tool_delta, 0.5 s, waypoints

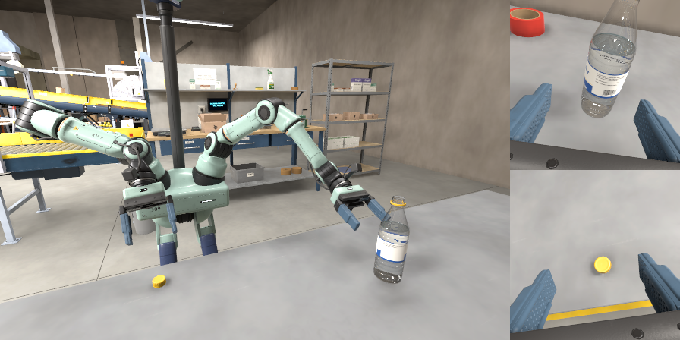R -257 308 542, 29 79 -54, -93 9 -36, 94. L 314 318 618, 31 37 -88, -94 0 -33, 94. Camera 1228, 0 26 96, 100 1 0

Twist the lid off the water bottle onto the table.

R501500500 L504492488497493501500
